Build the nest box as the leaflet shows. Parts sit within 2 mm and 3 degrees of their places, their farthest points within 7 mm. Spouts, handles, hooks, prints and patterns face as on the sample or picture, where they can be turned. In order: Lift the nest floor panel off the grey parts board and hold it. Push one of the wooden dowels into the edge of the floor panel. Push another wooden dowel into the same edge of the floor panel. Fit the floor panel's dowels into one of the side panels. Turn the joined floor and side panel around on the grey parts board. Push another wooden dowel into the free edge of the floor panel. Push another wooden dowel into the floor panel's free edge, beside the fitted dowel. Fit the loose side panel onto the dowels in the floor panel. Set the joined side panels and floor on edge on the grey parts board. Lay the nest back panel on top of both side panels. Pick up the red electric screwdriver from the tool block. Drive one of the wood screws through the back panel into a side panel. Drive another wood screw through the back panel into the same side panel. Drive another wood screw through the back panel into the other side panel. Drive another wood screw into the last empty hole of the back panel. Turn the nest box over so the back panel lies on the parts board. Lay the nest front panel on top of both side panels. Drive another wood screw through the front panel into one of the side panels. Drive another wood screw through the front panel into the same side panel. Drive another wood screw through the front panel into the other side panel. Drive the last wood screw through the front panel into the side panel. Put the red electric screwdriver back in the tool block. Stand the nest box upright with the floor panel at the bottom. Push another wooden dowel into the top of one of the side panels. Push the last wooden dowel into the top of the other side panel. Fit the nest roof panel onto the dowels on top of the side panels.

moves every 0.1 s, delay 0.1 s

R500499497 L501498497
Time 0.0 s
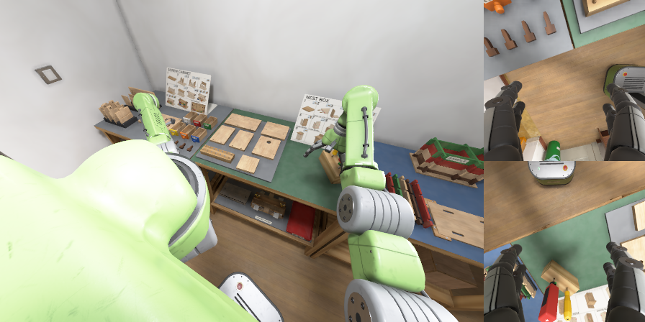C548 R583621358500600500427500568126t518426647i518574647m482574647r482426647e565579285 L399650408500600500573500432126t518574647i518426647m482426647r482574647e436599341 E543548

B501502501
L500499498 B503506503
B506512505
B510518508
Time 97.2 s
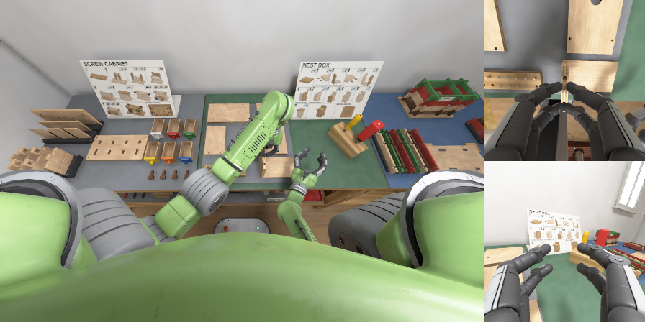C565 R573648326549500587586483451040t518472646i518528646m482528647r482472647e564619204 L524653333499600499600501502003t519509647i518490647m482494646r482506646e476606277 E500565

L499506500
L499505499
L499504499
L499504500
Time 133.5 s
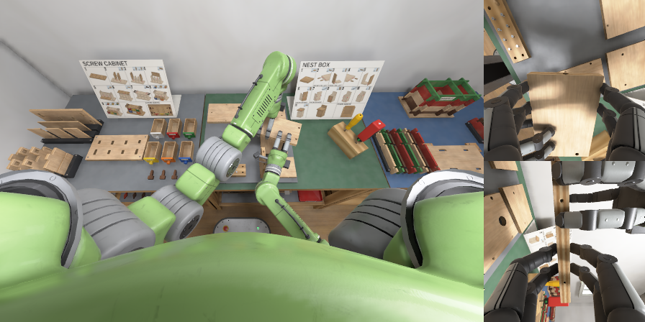C565 R543643345534501594501400501009t518488646i518512646m482513646r482488646e566624225 L526642359500600500533500594102t519560647i518441647m482441647r482560647e484599297 E500565

Rt500536474m500451458r500549458
Rm500451459r500548459
Rt500535475
hold
Lt500475501i500538499m500537499r500462499
Lt500501500i500500501m500500501r500500501
Li500499500m500499500r500501500
Lt500502500i500499500m500499500r500501500
Lt500501500i500499500m500499500r500501500
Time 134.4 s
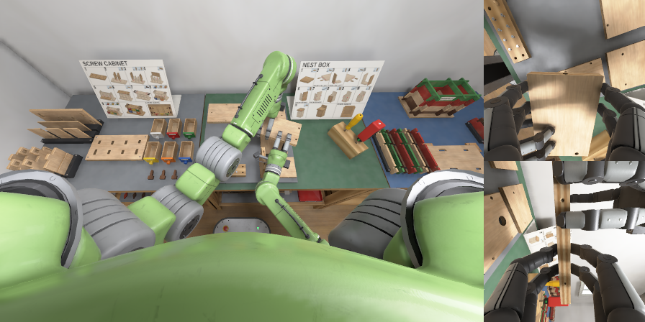C565 R543644345534501594501400501008t518489645i518512646m482512646r482489646e566624225 L526641359500600500533500594107t519562647i518439647m482439647r482562647e484599297 E500565

Lt500502500i500499500m500499500r500502500
Lt500508499i500492500m500492500r500509500
Lt500511500i500488500m500488500r500511500
Li500490500m500490500
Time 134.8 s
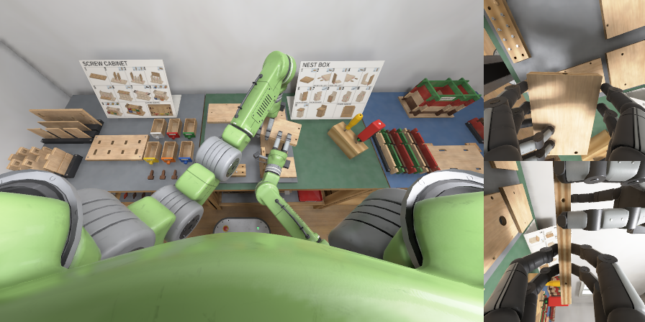C565 R543644345534501594501400501008t518489645i518512646m482512646r482489646e566624225 L526641359500600500533500594113t519565647i518436647m482436647r482565647e484599297 E500565

Lt500504500i500496500m500496500r500503500
hold
Lt500499500m500501500
hold
hold
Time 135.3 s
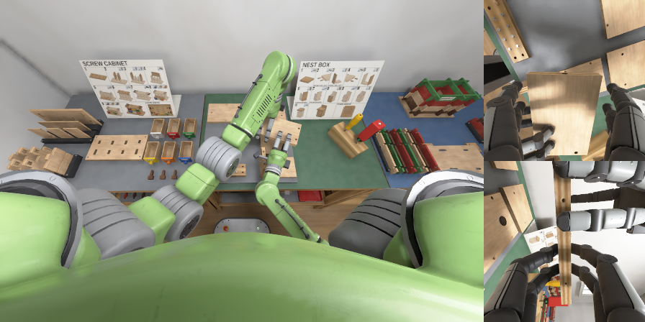C565 R543644345533501594501400501008t518489645i518512646m482512646r482489646e566624225 L526641359500600500533500594126t519573647i518427647m482427647r482574647e484599297 E500565

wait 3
L498497498
L498494498
L499490499
L497486499
Re500501500 L493483498500499500500e497485499
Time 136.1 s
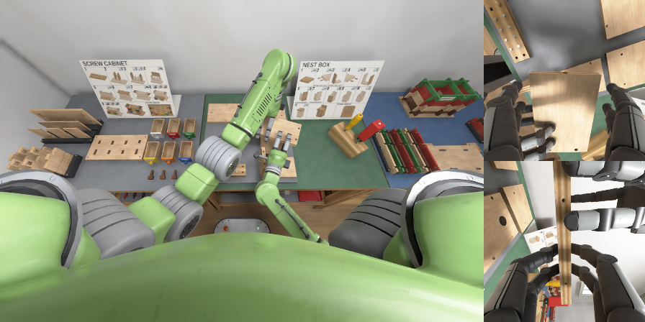C565 R543644345533501594501400501008t518489645i518512646m482512646r482489646e566624225 L526639359500600500533500594126t519573647i518427647m482427647r482574647e484598297 E500565

L485483496500497500500
L475485494500495500500
L464490492500493501500
L455494491500492501500
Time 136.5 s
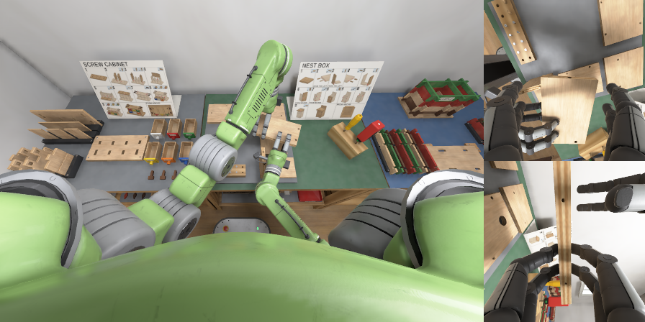C565 R543644345533501594501400501008t518489645i518512646m482512646r482489646e565625225 L520633357501600500529500596126t519573647i518427647m482427647r482574647e480594295 E500565

L451499490499491500500
L449503489499491500500
L452505490500492501500
L458506491500493501500
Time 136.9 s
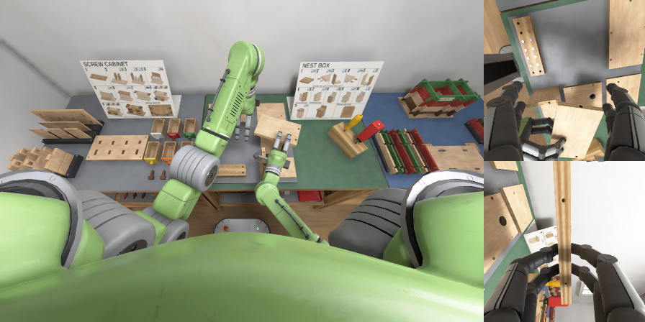C565 R543644345533501594501400501008t518489645i518512646m482512646r482489646e566625225 L500632354501600500517500599126t519573647i518427647m482427647r482574647e469596288 E500565

L468504493500494501500
L479503495499496501500
L488502497499498501500
hold
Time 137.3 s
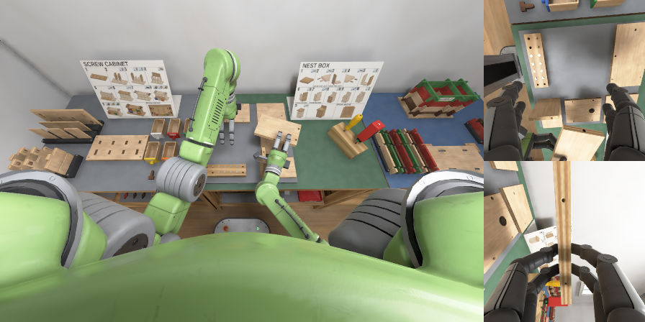C565 R543644345533501594501400501008t518489645i518512646m482512646r482489646e566625225 L486634351500600500508500600126t519573647i518427647m482427647r482574647e463598282 E500565

hold
Rt500535477
hold
L499499498
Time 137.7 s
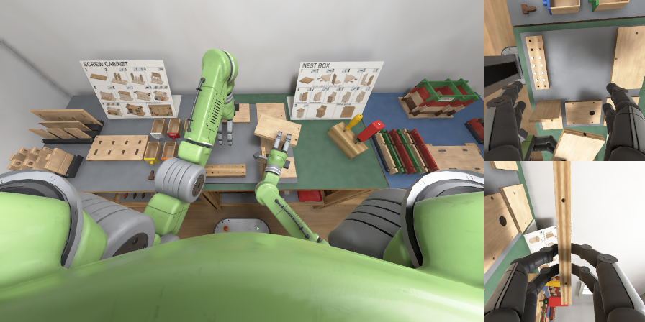C565 R543644345533501594501400501008t518489645i518512646m482512646r482489646e566625225 L485635351500600500507500600126t519573647i518427647m482427647r482574647e462598282 E500565

Lt500497500i500502500m500502500r500498500
R500499498501500503500 Lt500492500i500508500m500508500r500492500
R500498498502500506500 Lt500488500i500511500m500511500r500489500
R499497497505499512500e503508496 Lt500490499i500510499m500511499r500490499e500499500
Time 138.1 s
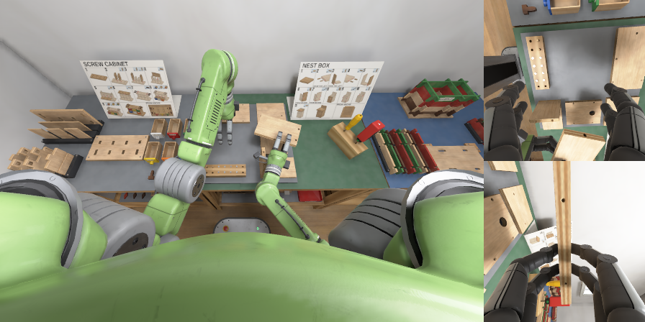C565 R543644345533501594504400500008t518489645i518512646m482512646r482489646e566625225 L485635351500600500507500600120t519568647i518432647m482432647r482568647e462598282 E500565

R498496496507498518500 Lt500492499i500510499m500510499r500490499
R498496495508498522500 Lt500494500i500510500m500511500r500490500
R499495494509498525500 Lt500495500i500511500m500512500r500488500
R499496494509498527500 Lt500495500i500512500m500512500r500488500
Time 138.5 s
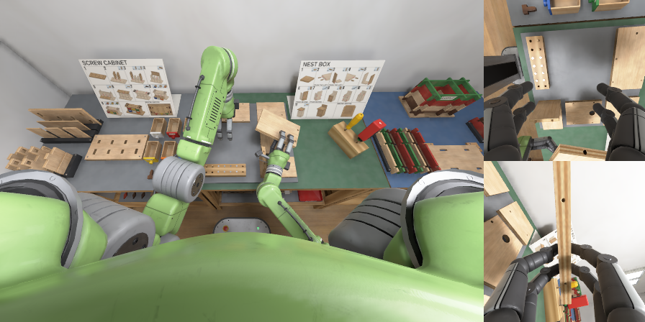C565 R543641343531501595532406491008t518489645i518512646m482512646r482489646e568625223 L485633351500600500507500600096t519557646i518445647m482445647r482555647e462596282 E500565

R498495494509498527500 Lt500494500i500511500m500512500r500489500
R498496493509498527500 Lt500492500i500511500m500512500r500488500
R498497493509498527500 Lt500491500i500511500m500505500r500490500
R499498493508498527500 Lt500491500i500505500m500505500r500495500
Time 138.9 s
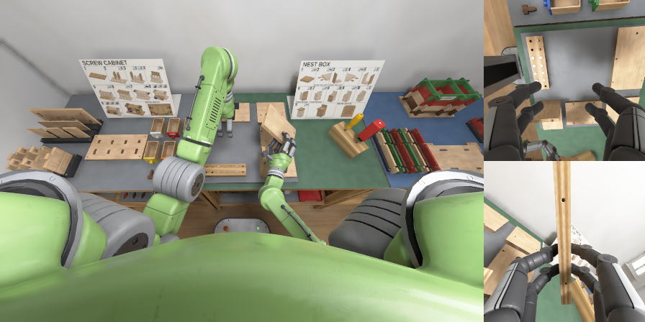C565 R542640341527501596567428482008t518489645i518512646m482512646r482489646e570625220 L485633351500600500507500600075t519549647i518458647m482460647r482542647e462596282 E500565

R499499493507498528500 Lt500491500i500504500m500504500r500496500
R498499493507498528500 Lt500491500i500502500
R498499493507497528500 Lt500492499i500517497m500516497r500483497
R498499493507497527500 Lt500499500i500501500m500501500r500499500
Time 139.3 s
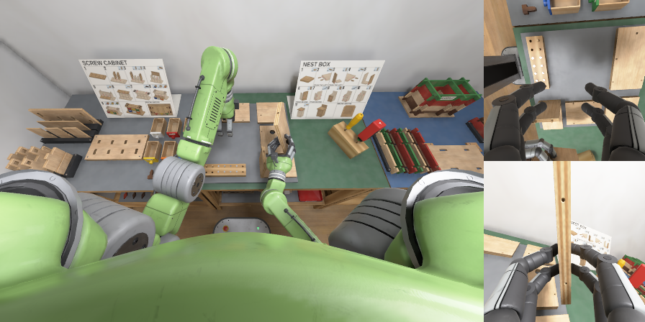C565 R541640339523502597591464479008t518489645i518512646m482512646r482489646e573625218 L485633351500600500507500600058t519538646i518463647m482464647r482536647e462596282 E500565

R498499493507498527500 Lt500499500
R498499493507498528500 Li500493501
R498499493506497528500 L500500498
R498500492506497528500 L504502494500499499500
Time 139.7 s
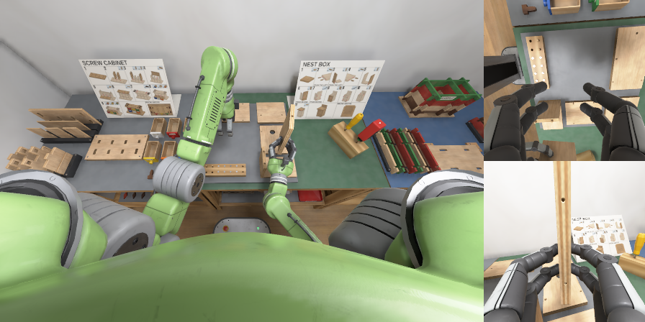C565 R541640336519501598598507481008t518489645i518512646m482512646r482489646e575625215 L485633351500600500507500600055t519536646i518465647m482465647r482535647e462596282 E500565

R499501491506497528500 L509504488
R498502491505497528500e507503492 L515507479501498500500e501503494
R498504491503496528500 L522509472501496500500
R498505490503496528500 L527513467500496500500
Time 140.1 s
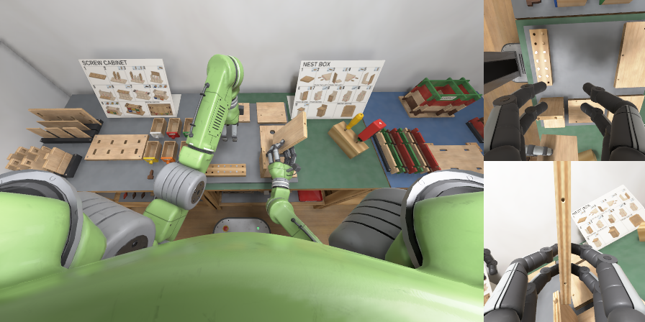C565 R540641333513501599587548488008t518489645i518512646m482512646r482489646e579625212 L490635345500600500505500600055t519536646i518464647m482465647r482536647e463598278 E500565

R498505489503496528500 L529514466500496500500
R498505490503495528500 L528514471500496500500
R498506491502495528500 L525513479499497499500
R497507491502495527500 L522512488
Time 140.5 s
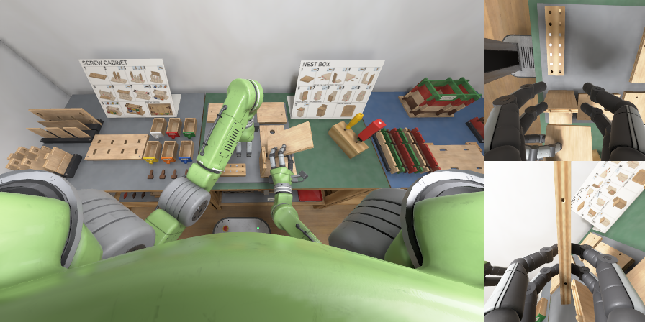C565 R539644329506502600559580495008t518489645i518512646m482512646r482489646e581624208 L503641332500600501498499600055t519536646i518464647m482464647r482536647e464605271 E500565

R497508491502496527500 L519511495
R498510492502497526500 L515510498500500500500
R498513493501498524500e502499498 L513508499e506502502
R498515493501499520500t500534477i500451458m500451458r500548460e501498500 L509505500e503499501
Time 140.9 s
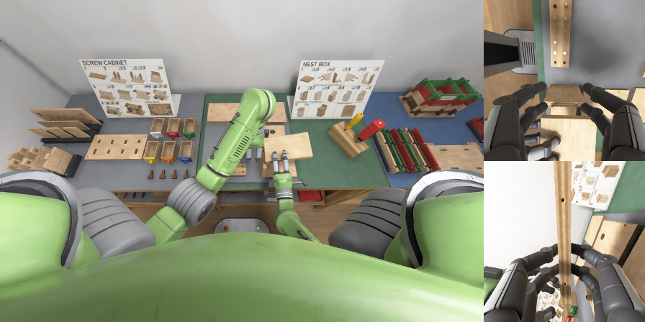C565 R538648325500501600523597499008t518489645i518512646m482512646r482489646e583623205 L511646330500600500498500600055t519536646i518464647m482464647r482536647e468609271 E500565

R497515494500500516500e508502509 L504503499e502499501
R497513496500500511500e508505509 L501502499
R498511497500500506500
R499507498
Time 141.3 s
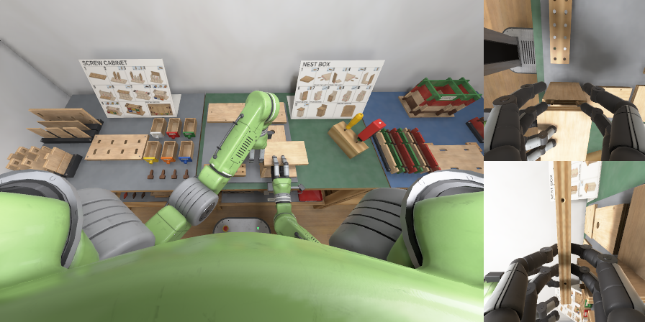C565 R538654323499500600502600500008t518489645i518512646m482512646r482489646e585623207 L513648330500600500498500600055t519536646i518464647m482464647r482536647e469609271 E500565

R499503499500500501500
L499499499
hold
hold
hold
